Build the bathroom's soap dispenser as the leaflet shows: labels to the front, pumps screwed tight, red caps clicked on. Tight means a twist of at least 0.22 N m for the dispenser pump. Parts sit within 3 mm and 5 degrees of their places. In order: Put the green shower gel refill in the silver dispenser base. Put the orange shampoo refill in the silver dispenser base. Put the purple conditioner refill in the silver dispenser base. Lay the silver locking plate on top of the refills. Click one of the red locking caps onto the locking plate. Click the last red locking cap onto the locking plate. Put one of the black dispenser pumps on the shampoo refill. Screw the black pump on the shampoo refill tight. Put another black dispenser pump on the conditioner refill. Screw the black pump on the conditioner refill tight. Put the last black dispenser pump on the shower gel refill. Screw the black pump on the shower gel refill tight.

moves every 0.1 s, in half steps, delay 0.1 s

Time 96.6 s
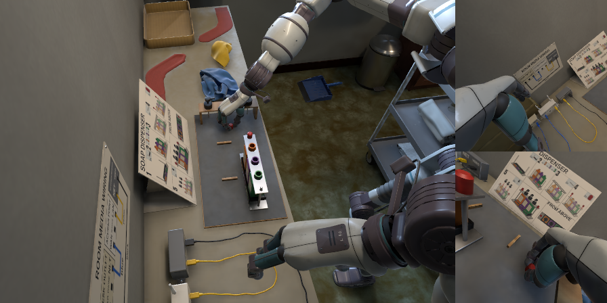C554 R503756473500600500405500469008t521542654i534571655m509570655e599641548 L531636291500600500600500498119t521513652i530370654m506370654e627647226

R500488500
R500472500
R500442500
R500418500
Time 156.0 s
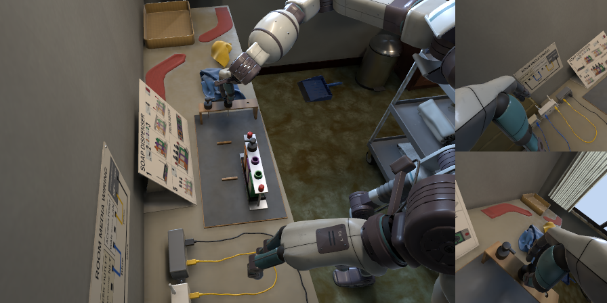C554 R500729488500600500468500595023t522536653i534580654m509580655e588647540 L531636291500600500600500498119t521513652i530370654m506370654e627647226

Rt499503500i500496500m500495500
Rt500503500i500496500m500495500
Rt500504500i500496500m500495500
Rt500499500i500496500m500500499
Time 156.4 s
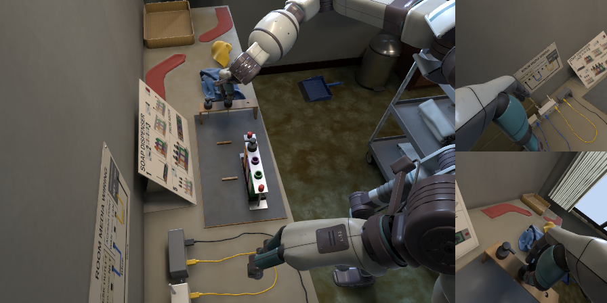C554 R500729488500600500468500595016t521539653i534576654m509575655e588647540 L531636291500600500600500498119t521513652i530370654m506370654e627647226

Ri500496500m500501500
Ri500495500
Rt500505499i500500499m500498500
Rt501510498i499499499m500496499
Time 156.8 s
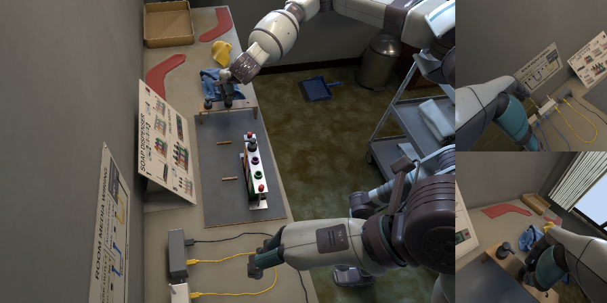C554 R500729488500600500468500595016t521537653i534572655m509576655e588647540 L531636291500600500600500498119t521513652i530370654m506370654e627647226

Rt501509498i499500499
Rt501506499
Rt501506498i500497499m500496498
Rt501508498i500496499m500495498
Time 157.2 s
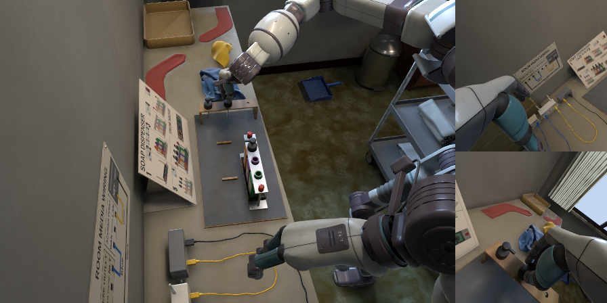C554 R500729488500600500468500595014t522540653i533574654m509575655e588647540 L531636291500600500600500498119t521513652i530370654m506370654e627647226

hold
hold
R500488500
R500470500e502484505
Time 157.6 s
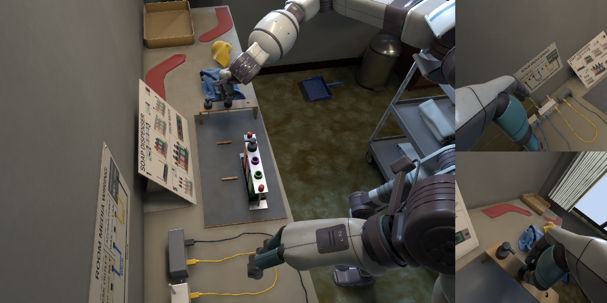C554 R500729488500600500468500595014t522540653i534573654m509575654e588647540 L531636291500600500600500498119t521513652i530370654m506370654e627647226

R500440500e503472508
R500416500e505464509
R501398498500498500500e507460509
R502396494500492500500t500509498i499496499m499495498e509460510
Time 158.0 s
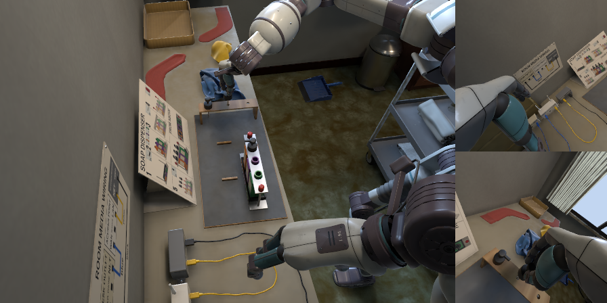C554 R499716488500600500467500595014t522540653i534573654m509575654e589642542 L531636291500600500600500498119t521513652i530370654m506370654e627647226

R506410481500476500500t500510498e514464513
R510428467501458498500t501511497i499495498m499494497
R515450450500436500500t501509498i499496499m500495498
R520470437498418499500t501510497i499495498
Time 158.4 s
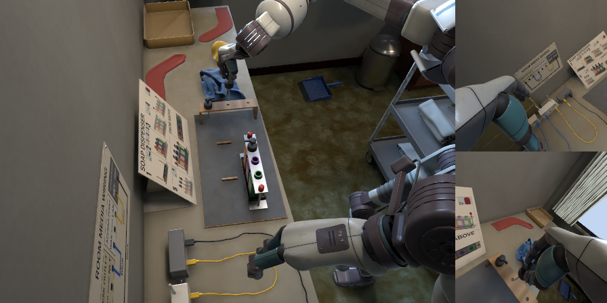C554 R501698482500600500443500582013t522540653i534573654m509574654e594634545 L531636290500600500600500498119t521513652i530370654m506370654e627647226

R521478431498408499500m500494498e548486531
R522480429497406501500e548484529
R522482427497404501500e546488526
R522480427497404501500e541494522
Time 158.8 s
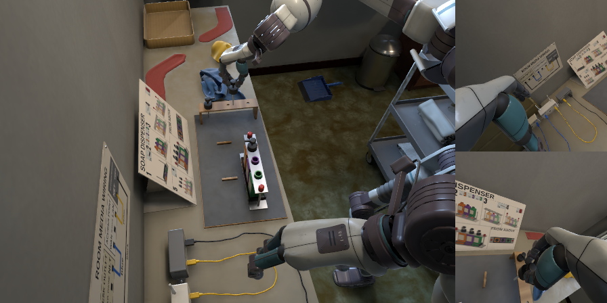C554 R505694469500600501408500539013t522540653i534573654m509574654e600632549 L531636291500600500600500498119t521513652i530370654m506370654e627647226

R522480427496404500500e535494519
R522480427496406500500e523494512
R522482429496406500500e507494503
R519482430496408500500e494494498
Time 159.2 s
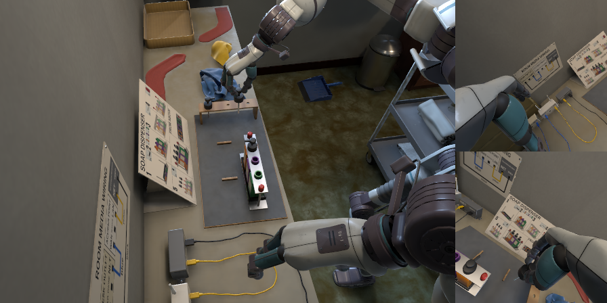C554 R510689453500600502406501465013t522540653i534573654m509574654e606630553 L531636291500600500600500498119t521513652i530370654m506370654e627647226

R519482430496410498500
R519480430496410498500
R519482430496408498500
R518484432496408498500
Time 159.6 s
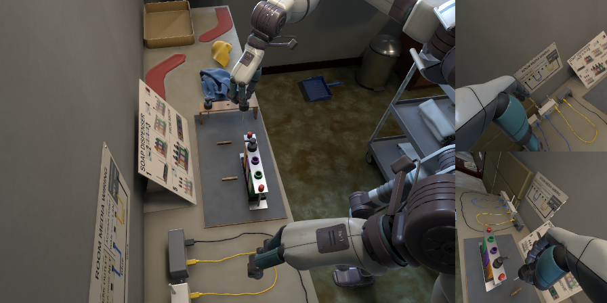C554 R514686440499600502439501421013t522540653i534573654m509574654e602629550 L531636291500600500600500498119t521513652i530370654m506370654e627647226

R519482430497408497500e425508451
R521482426497408497500e414506437
R519480424499406497500e406508425
R519482424499404497500e402512415
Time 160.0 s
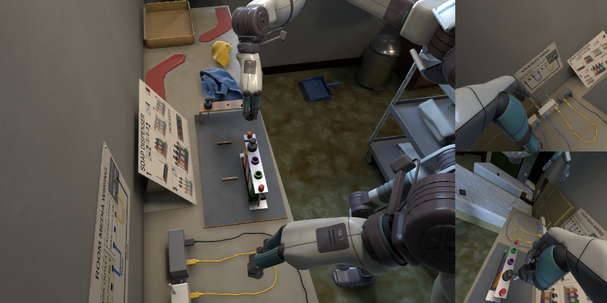C554 R518682426499600500499500400013t522540653i534573654m509574654e588631541 L531636291500600499600500498119t521513652i530370654m506370654e627647226

R521484426501406498500e402510404
R521490431502410496500e405508397
R517504440502424496500e424510409
R512530455501444498500e445518429
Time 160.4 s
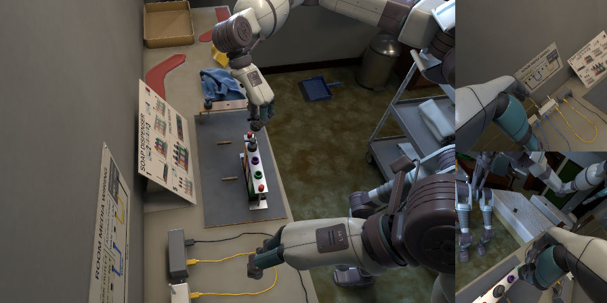C554 R523680411499600500563500423013t522540653i534573654m509574654e566633519 L531636290500600500600500498119t521513652i530370654m506370654e627647226

R506554475501468498500e469526456
R504568491501486498500e487530479
R503564499t500510498i499496499
R500542500t500507498i499497499m500496498
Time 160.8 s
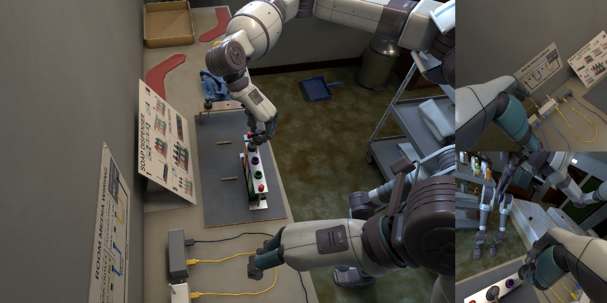C554 R524692407500600500574500433013t522540653i534573654m509574654e562639514 L531636291500600500600500498119t521513652i530370654m506370654e627647226

R500520500
hold
R500500500
hold
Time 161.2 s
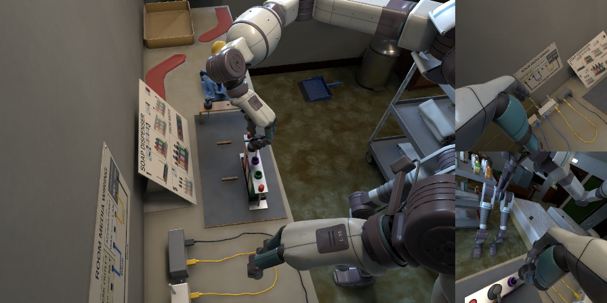C554 R524694407500600500574500433014t522540653i533573654m509574654e562641514 L531636290500600500600500498119t521513652i530370654m506370654e627647226

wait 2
R497504501
R497518501
R497536501
R498554499501500498500e500520496
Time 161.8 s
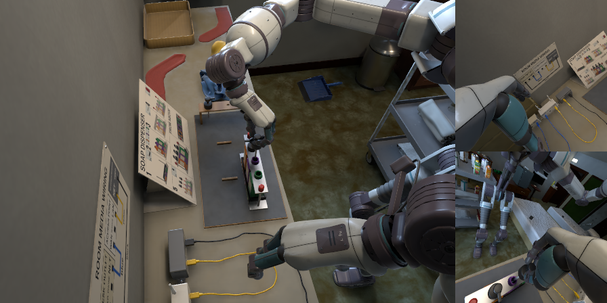C554 R524697407500600500574500433014t522540653i533573654m509574654e562642514 L531636291500600500600500498119t521513652i530370654m506370654e627647226

R498564499e500524496
R500566500e502526496
R500560500e502528496
R500542500
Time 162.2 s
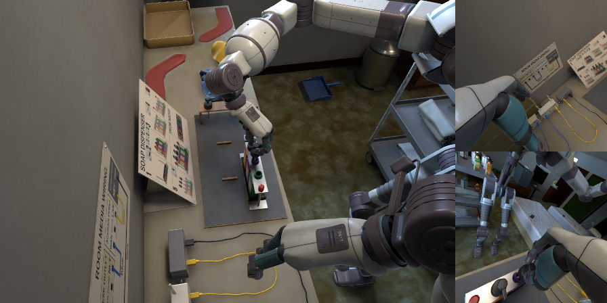C554 R523709407502600500574499433014t522540653i533573654m509574654e562648513 L531637291500600500600500498119t521513652i530370654m506370654e627647226

R500530500
R500516500
R500512500
hold
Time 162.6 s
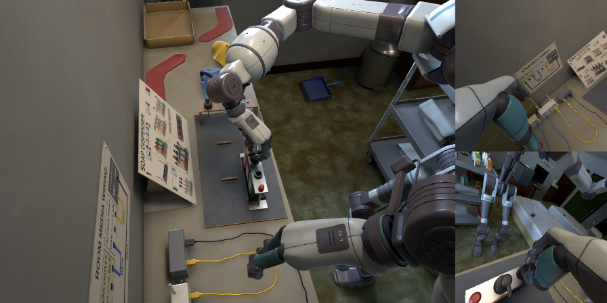C554 R523715407501600500574499433014t522540653i533573654m509574654e563650512 L531636291500600500600500498119t521513652i530370654m506370654e627647226

Rt499509498
Rt499508498i500498500
hold
hold
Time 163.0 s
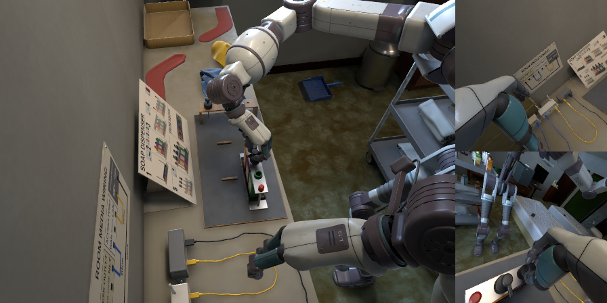C554 R523715407501600500574499433014t521540653i533573654m509575654e563650512 L531636291500600500600500498119t521513652i530370654m506370654e627647226

R500502500
R500506500
R500508500
R500508500
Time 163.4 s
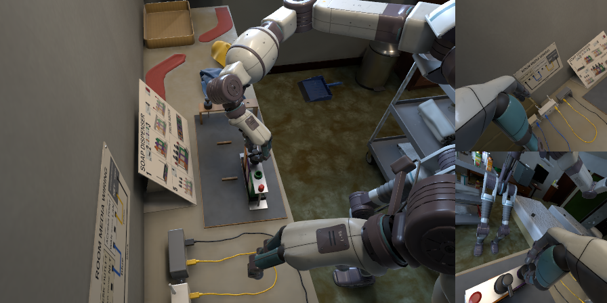C554 R523716407501600500574499433014t521540653i534573654m509575654e563651512 L531636291500600500600500498119t521513652i530370654m506370654e627647226

hold
R500502500
hold
hold
R500502500
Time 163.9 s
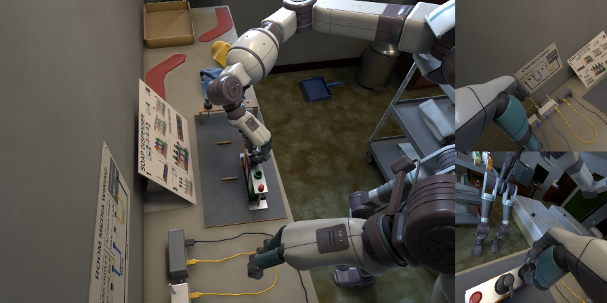C554 R523717407501600500574499433014t521540653i534573655m509575654e563651512 L531636291500600500600500498119t521513652i530370654m506370654e627647226

R500504500
hold
R498504499t501508498i499496498m499495498
Rt501509498m499494498
Rt501511497i499495498
hold
R500502500500512500500
R500502500500532500500e519496528
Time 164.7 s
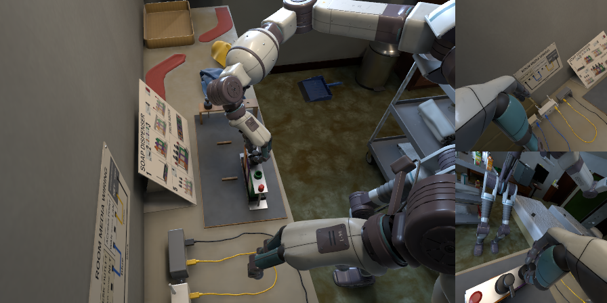C554 R523717407501600500574499433013t521540653i534573654m509574654e563651513 L531636291500600500600500498119t521513652i530370654m506370654e627647226

R500502500500556500500
R500502500500576500500
R499502502500588500500e554488568
R499502502499590502500
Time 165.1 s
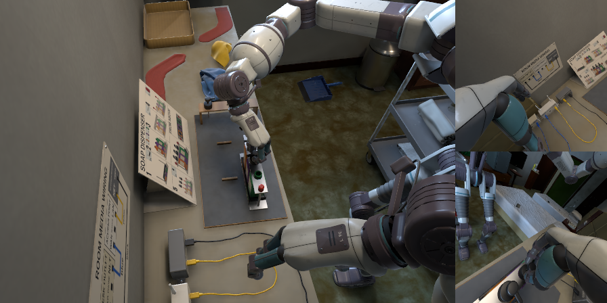C554 R523717407501600501540500408013t521540653i534573654m509574654e571650523 L531636291500600500600500498119t521513652i530370654m506370654e627647226

R500502500497584501500e546476554
R500502500497570501500
R500502500497548501500
R500502500497524501500
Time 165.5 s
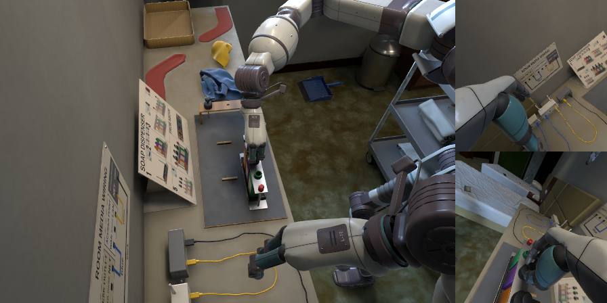C554 R523717407501600500487501401012t521541653i534573654m509574654e578645531 L531636291500600500600500498119t521513652i530370654m506370654e627647226

Rt501508498i499496499m500495498
Rt501509498
Rt501510498i499495499m500494498
Rt501507498i499496499m500496498
Rt500503499i500499499m500499499
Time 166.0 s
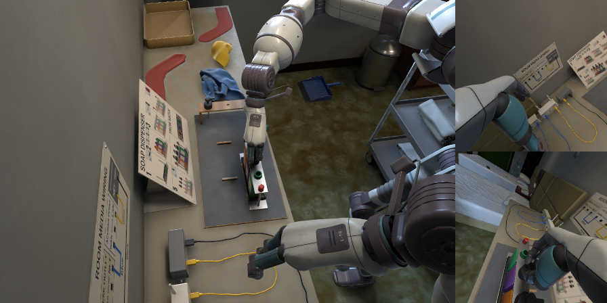C554 R524717407501600499481499402013t521540653i534573654m509574654e579645532 L531636291500600500600500498119t521513652i530370654m506370654e627647226

Rt500500499i500501500m500501500
Rt500499500
Ri500501500m500501500
Rt500499500i500501500m500501500
Rt500498500i500502500m500502500
Ri500502500
Ri500502500
